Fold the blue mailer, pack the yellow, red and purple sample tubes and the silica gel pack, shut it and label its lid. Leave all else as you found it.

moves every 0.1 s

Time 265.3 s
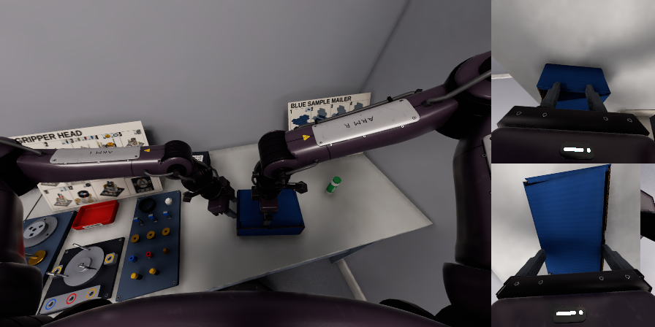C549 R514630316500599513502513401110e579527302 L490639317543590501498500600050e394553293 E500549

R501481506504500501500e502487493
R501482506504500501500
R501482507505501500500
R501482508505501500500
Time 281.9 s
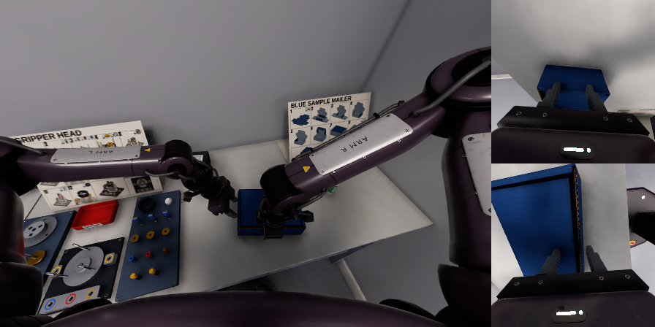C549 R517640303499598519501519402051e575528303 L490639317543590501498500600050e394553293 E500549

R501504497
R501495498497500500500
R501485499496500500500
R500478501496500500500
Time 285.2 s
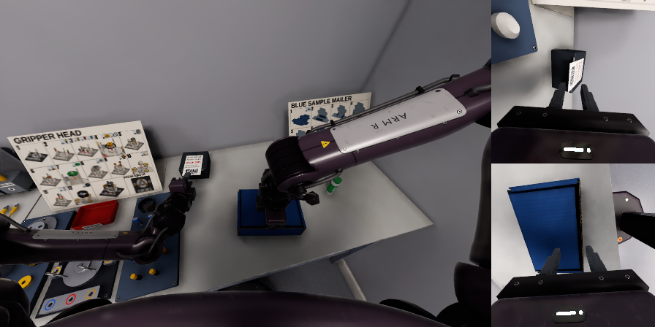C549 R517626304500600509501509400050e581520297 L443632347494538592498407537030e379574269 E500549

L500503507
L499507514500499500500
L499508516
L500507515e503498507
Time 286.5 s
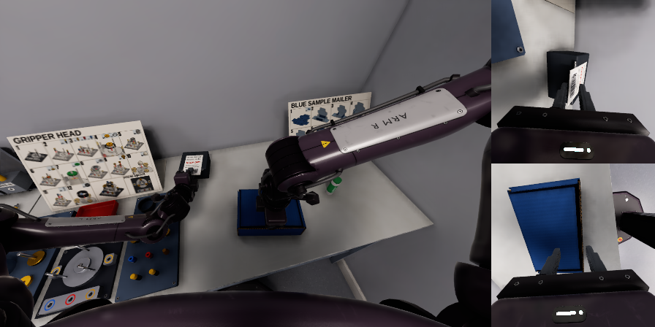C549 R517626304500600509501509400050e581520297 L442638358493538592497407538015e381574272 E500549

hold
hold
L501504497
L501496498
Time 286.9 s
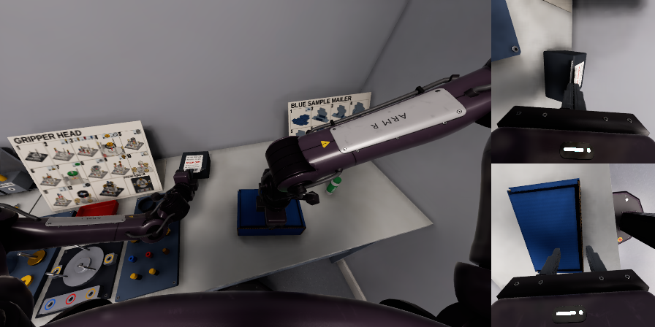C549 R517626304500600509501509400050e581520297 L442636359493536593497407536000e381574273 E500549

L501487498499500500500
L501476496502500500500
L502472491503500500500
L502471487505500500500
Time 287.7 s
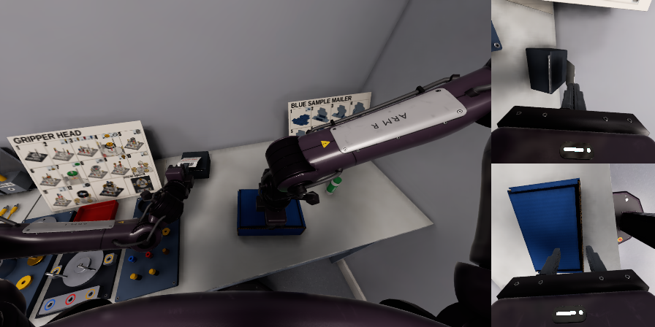C549 R517626304500600509501509400050e581520297 L443620353494530595498405530000e378571269 E500549

L501499498501500500500
hold
hold
hold
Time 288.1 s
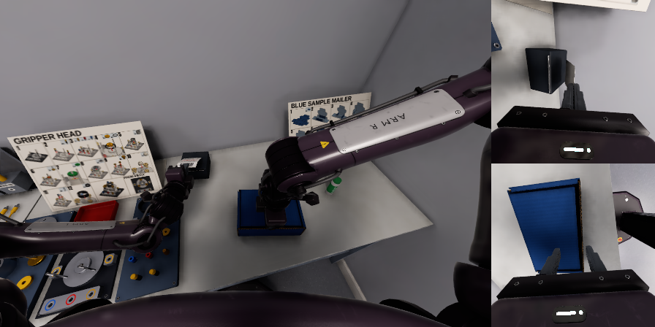C549 R517627304500600509501509400050e581520297 L442621353494529595498404529000e378571269 E500549

B491502501
B476505503
B461508505
B452509505
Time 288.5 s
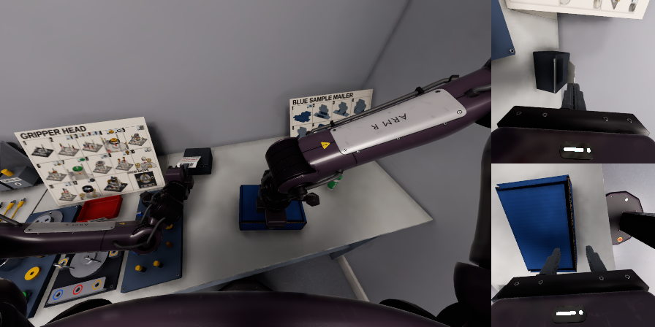C549 R517627302500600508501508400050e581519294 L442621351493530595498404529000e377571266 E500549

B450509505
B455509505
B466507504
B481504502
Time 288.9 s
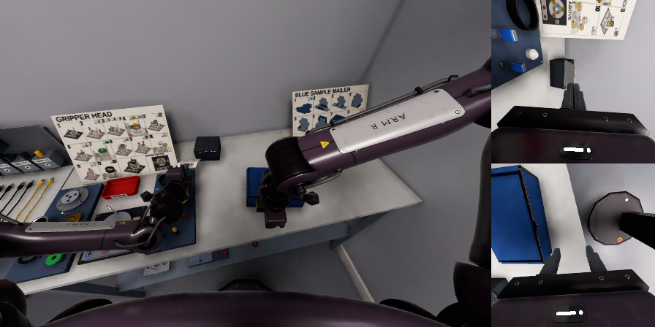C548 R517626305500600509502509400050e582520300 L443620354494528596498404528000e379571272 E500549

hold
hold
hold
hold
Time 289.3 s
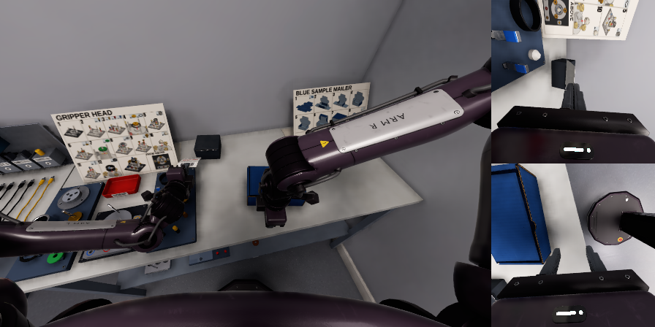C549 R517627304500600508501508400050e581520296 L443621353494529595498404529000e378571269 E500549

hold
hold
hold
hold
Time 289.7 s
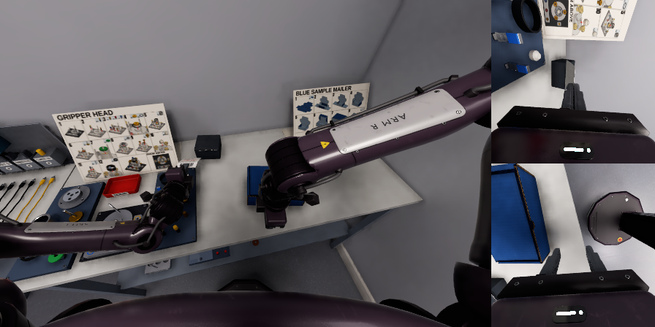C549 R517627304500600509501509400050e581520297 L443621353494529596498404529000e378571270 E500549

hold
hold
R517499516500486498490 L522494499497502499500
R533499535499471497500 L543490501493505497500
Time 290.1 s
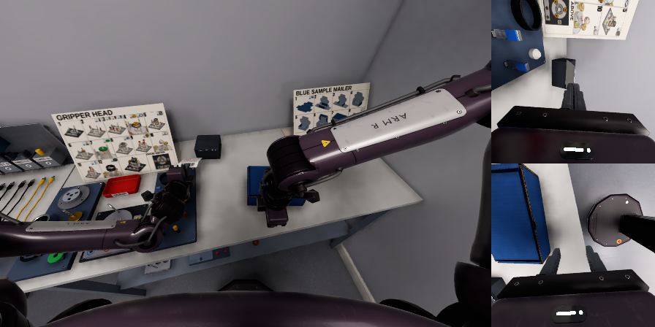C549 R520627307501600509510509401050e584520296 L446620353495531595497405531000e380571271 E500549

R540499542498466497500 L552489503491505497500
R540499542498467497500 L553491501491505498500
R538499542498467497500e520514495 L551493498492504499500
R537499541498466498500e521523498 L549496497493503500500
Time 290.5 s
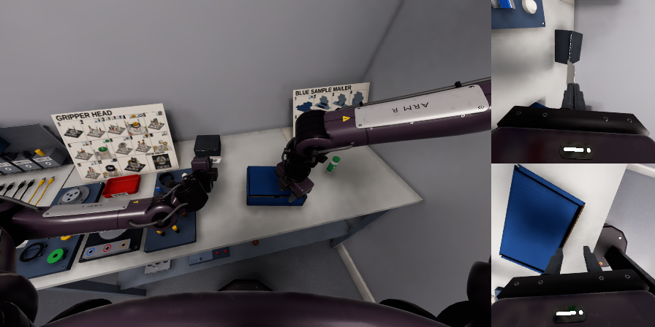C549 R536626326501600505558504418040e594522291 L468616354503543590497410543000e384576277 E500549

R538499540497466498500e514516499 L549497496494502500500
R538499541498467499500e505511502 L550498494495501501500
R538499541498467500500e500509504 L550500493497501502500
R538499541499466500500e496509507 L550500493499500502500
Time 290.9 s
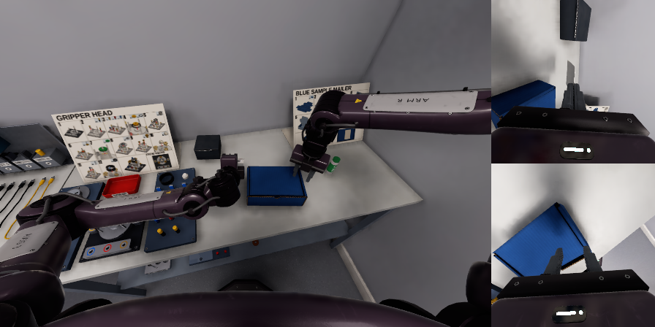C549 R553626345500600501590500457040e598528291 L490616353503550587499413550000e400588287 E500549

R537499541499466500500e491511511 L549501492502499502500
R534498538500468500500e489511512 L549502491505499502500
R520499522500480500500e492508508 L548503490507499502500
R506499506e495505505 L547504488509499501500
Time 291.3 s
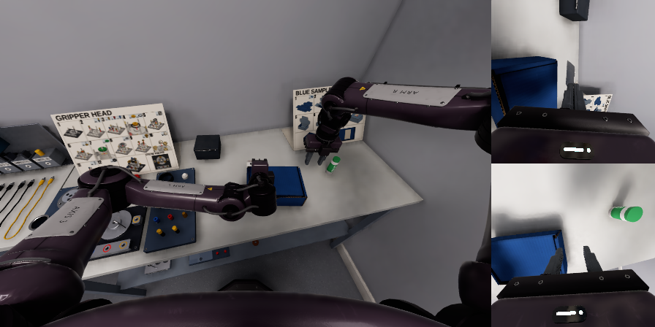C549 R567626359500600499600500498040e595531294 L512617349500544590501410544000e423581302 E500549

L544506486511500500500e556483516
L539507486512501499500e550488508
L524505490508501499500
R498499499 L509502496
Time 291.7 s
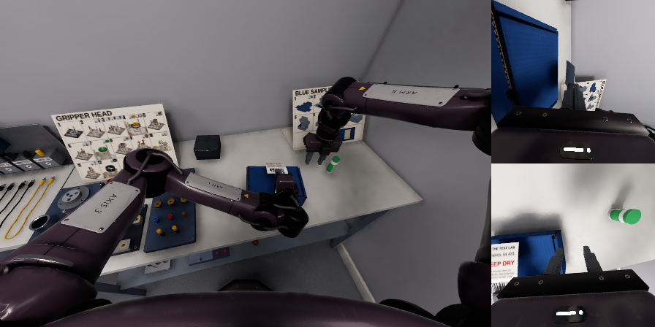C549 R567626360500600500600500499040e594532294 L528620344501529596501404529000e444574307 E500549

hold
hold
L499500498
hold
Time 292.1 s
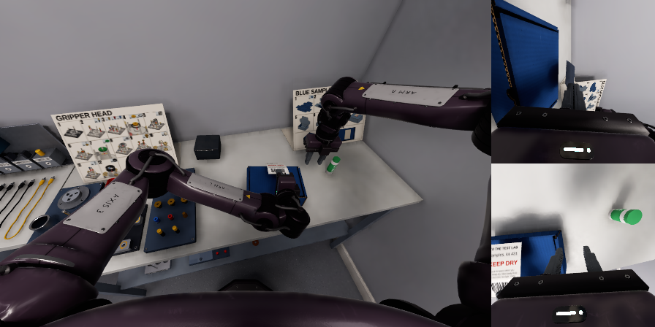C549 R567626360500600500600500499040e595532294 L529620344501529596501404529000e445575307 E500549

hold
L499499499
R498499498 L498499499
L496499499
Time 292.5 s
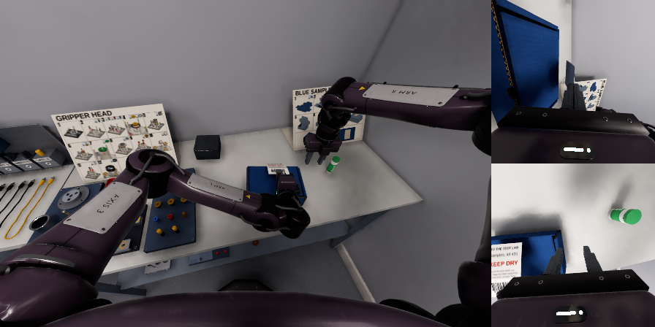C549 R567626360500600500600500499040e594532294 L529620344501529596501404529000e444575307 E500549

R498499498
hold
hold
R488499498 L499507497500500499500
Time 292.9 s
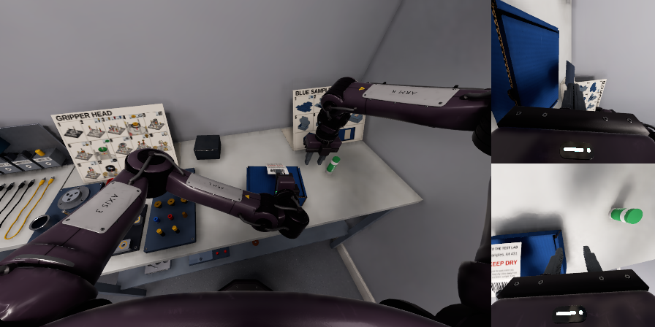C549 R566626360500600500600500499040e595532294 L529620344501529596501404529000e444575307 E500549

R477499498 L498515495499501499500
R472500498 L497517493498501499500
R472500498 L497516492498500500500
R473500498 L499516491497500500500
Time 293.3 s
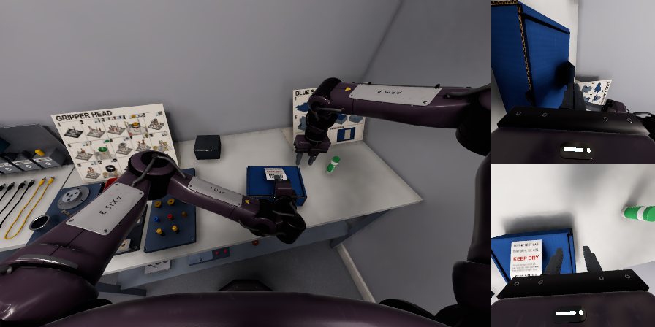C549 R556627359500600500600500499040e590532297 L528627342502532595500405532000e445576306 E500549

R474499499 L499516490497500500500
R473499499 L499516490497500500500
R472501498 L499514490496500500500
R470507498 L498508493
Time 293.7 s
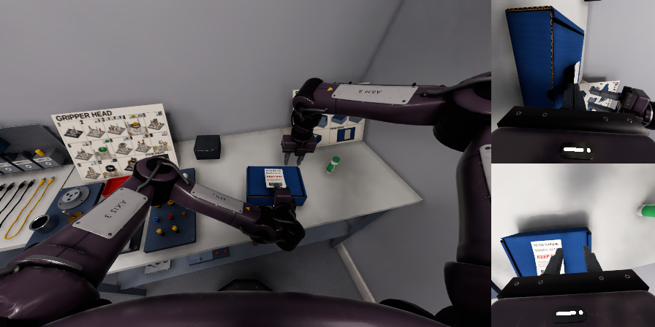C549 R544627359500600500600500499040e584533301 L528634338502537593500407537000e446580305 E500549

R467514499
R465517499
R468516499
R480514499
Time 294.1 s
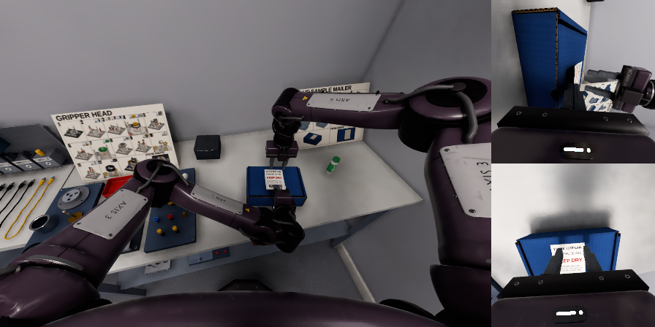C549 R530634359500600500600500499040e574538305 L528635337502537593501407537000e446581305 E500549

R493511498
R500510498
R501509499 L500499499500500500514
R500505499 L500499499500500500508
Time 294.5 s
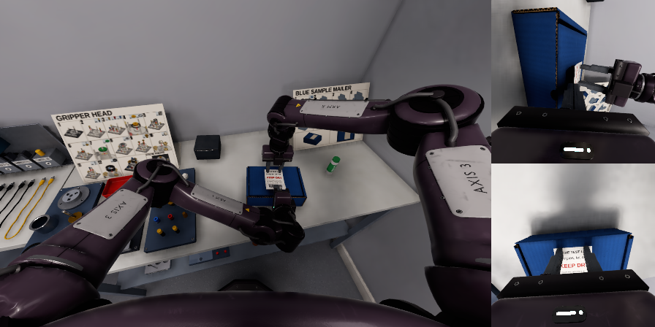C549 R528638359500600500600500499040e573541306 L528635338502537593501407537000e446581305 E500549

hold
hold
hold
hold
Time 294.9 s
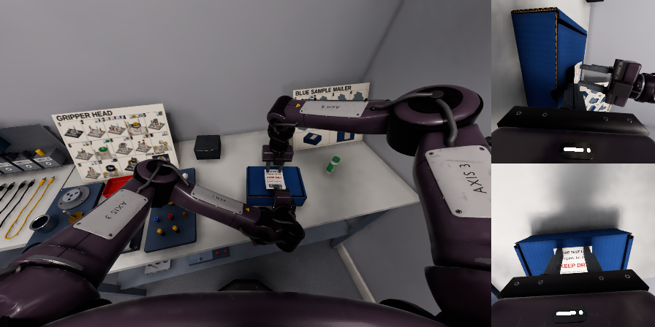C549 R528639360500600500600500499040e573541307 L528635338502537593501407537000e446581305 E500549

hold
hold
L499499499
L499497494499500500500
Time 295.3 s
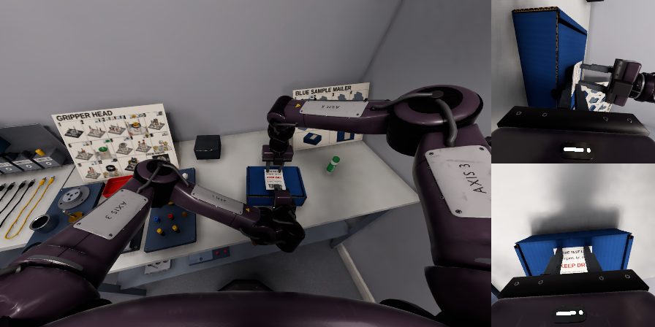C549 R528639360500600500600500499040e573541307 L528635338502537593501407537006e446581305 E500549

L498495488498500500500
L498494486498500500500
L495493486498500500500
L477490492495500500500
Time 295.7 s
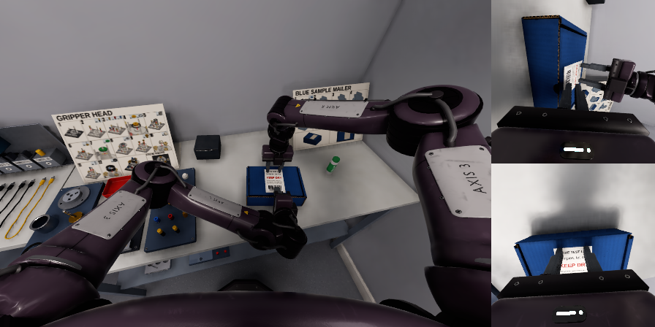C549 R528639360500600500600500499040e573541307 L527633332502540592501408540006e444582305 E500549

L456488500492500500540e443508492
R499503499500500500500 L446486503491500500540e432510484
L444485503491500500540e432511475
Re497500501 L447486503492500500540e436514465
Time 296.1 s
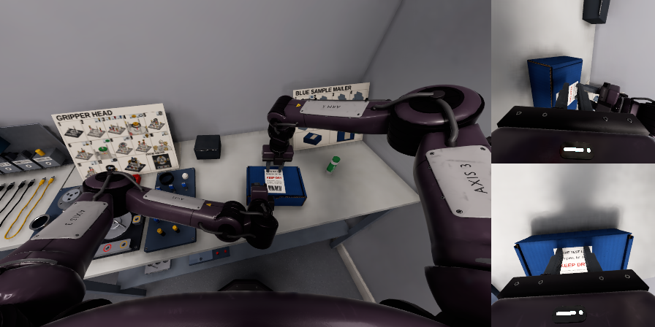C549 R529638360500600500600500499040e574541307 L506626333502552585501415552023e417586298 E500549

L448487503492499500540e442521453
L451487502492499500540e452526445
L455488502493500500528e466528442
L468492502495500500500e482521457
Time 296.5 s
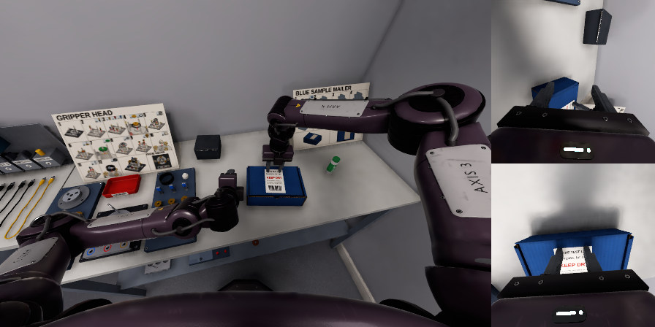C549 R529638360500600500600500499040e573540307 L485621334502563578501422563080e395597275 E500549

L485496501e495510480
Le500503496
hold
hold
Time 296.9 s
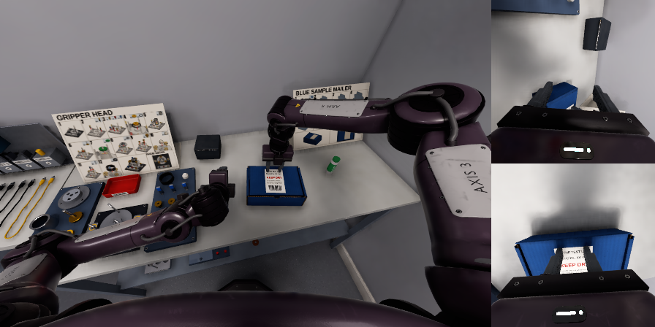C549 R529638360500600500600500499040e573540307 L481620334502564577501423564080e394599270 E500549

hold
hold
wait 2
L502501500
hold
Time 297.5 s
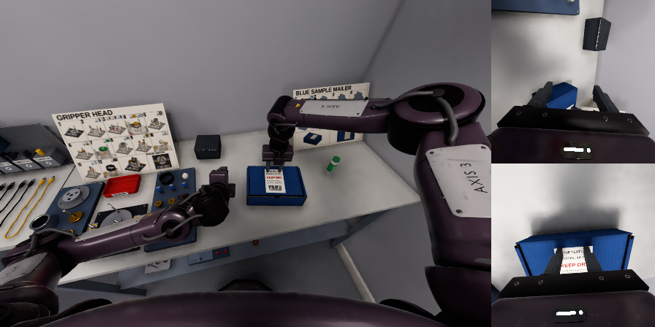C549 R529638360500600500600500499040e573540307 L481620335502564577501423564080e394599270 E500549

hold
hold
R500496497
R501490493
R501490482
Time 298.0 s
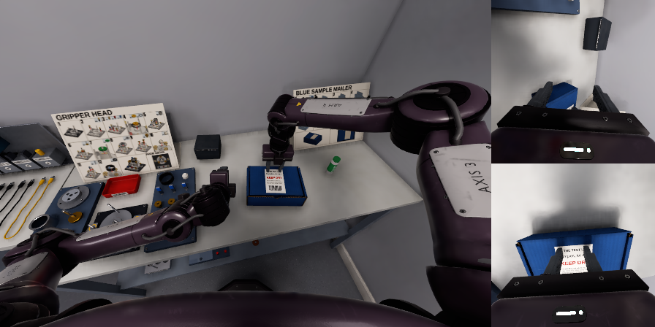C549 R529636358500600500600500499040e575538305 L481620334502564577501423564080e394599270 E500549

R502496473 L501499497
R502502480
R501506493
R500509499
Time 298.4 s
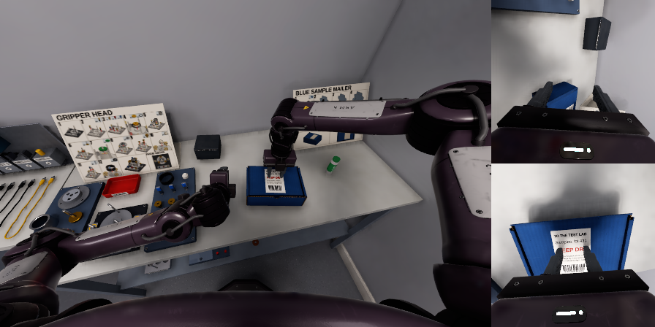C549 R529637352500600500600500499040e579538304 L481620334502564577501423564080e394599270 E500549

R500507500
R500497498
R500489493
R500490483
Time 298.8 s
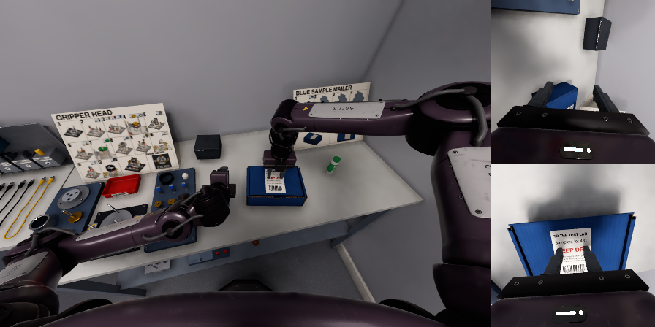C549 R529636350500600500600500499040e580538304 L481620334502564577501423564080e394599270 E500549

R500497475
R500503482
R500506494
R500508499
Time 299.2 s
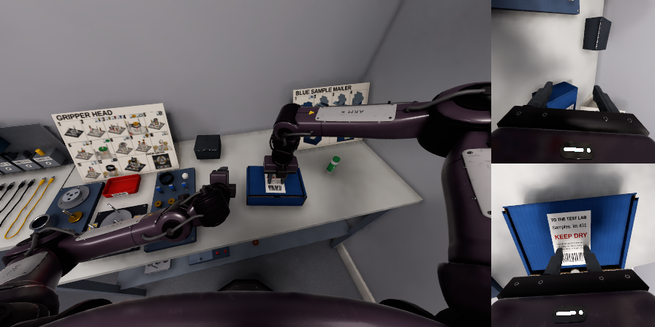C549 R529637344500600500600500499040e584538303 L481620334502564577501423564080e394599270 E500549

R500507499
R500497497e498496500
R500489493
R500490483
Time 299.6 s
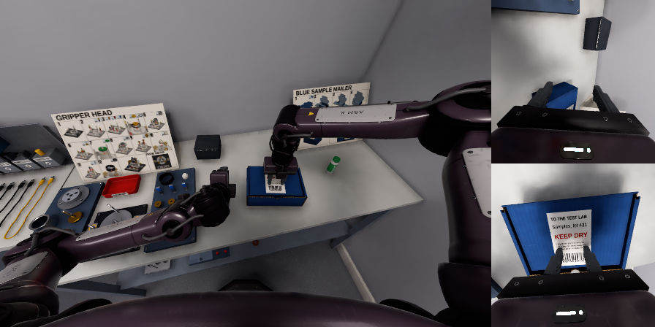C549 R529637343500600500600500499040e584537302 L481620334502564577501423564080e394599270 E500549

R500496476
R501502483
R501507494
R500509499
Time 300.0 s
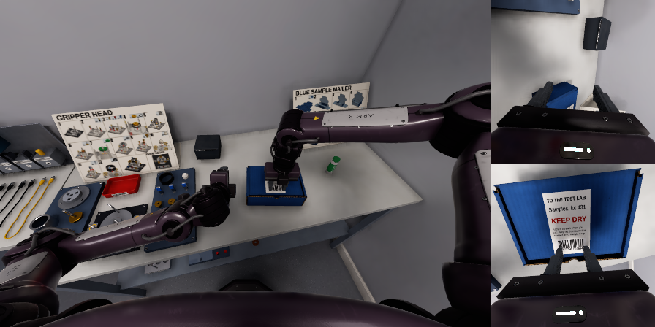C549 R529637336500600500600500499040e587537301 L481620334502564577501423564080e394599270 E500549

R500504500
R503481499500502500500
R508460499500506501540
R523465500499516502500
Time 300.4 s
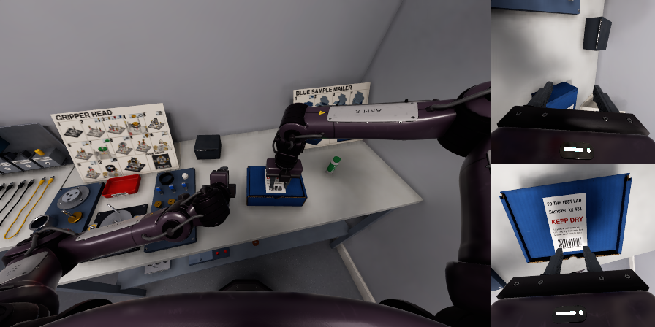C549 R530630336499600500600501494040e590534298 L481620334502564577501423564080e394599270 E500549

R538482501497526503500
R545491503497530504500e531502479
R545493504497530504500
R543494503497530504500
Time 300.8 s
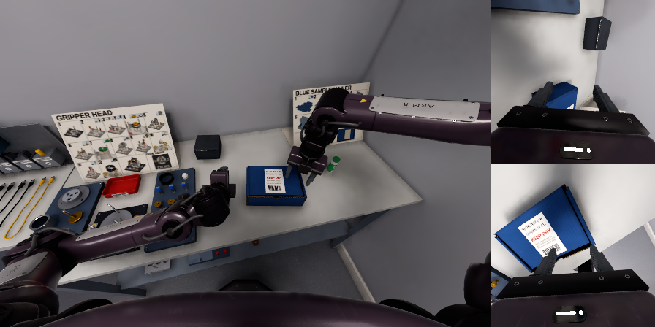C549 R548624338493600498588505453072e603535289 L481620334502564577501423564080e393599270 E500549

R542493502497531504500
R543492502497531503500
R543493502497530503500
R542494503498529503500
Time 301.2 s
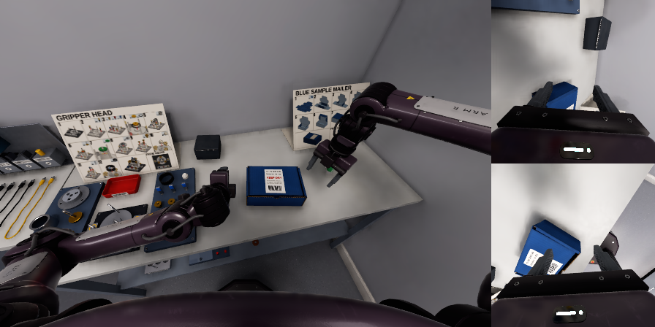C549 R567621340486599498557507418080e614538278 L481620334502564577501423564080e393599270 E500549

R538494502498527503500
R523495501498517502500
R508497500499506501500e500497499
hold
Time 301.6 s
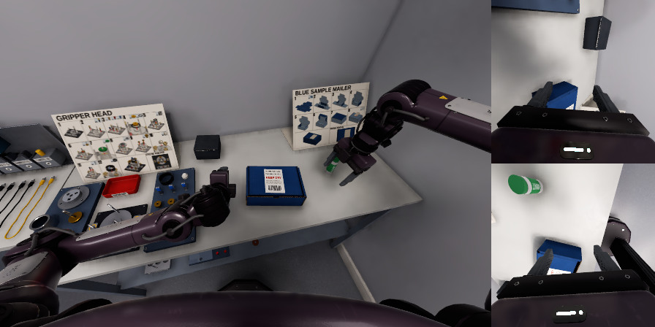C549 R579620341482598500532506406080e618540272 L481620334502564577501423564080e393599270 E500549

hold
hold
hold
hold
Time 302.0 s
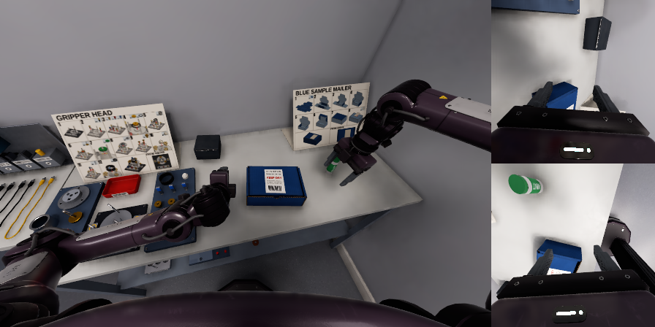C549 R579620340482598500533506406080e618539272 L481620334502564577501423564080e393599270 E500549

hold
hold
hold
hold
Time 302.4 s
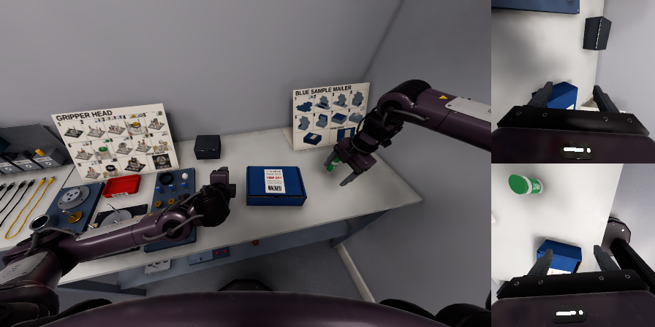C549 R579620340482598500533506406080e618539272 L481620334502564577501423564080e393599270 E500549

hold
hold
hold
hold
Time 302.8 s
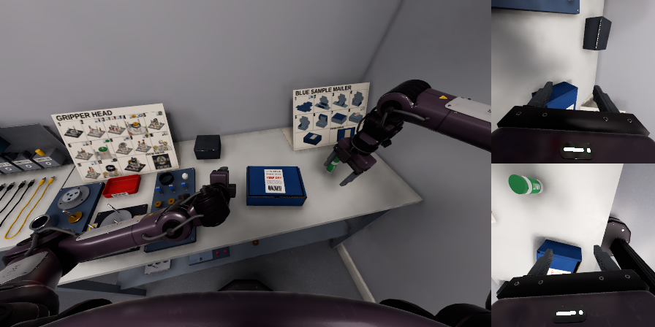C549 R579620341482598500533506406080e618539272 L481620334502564577501423564080e393599270 E500549

done
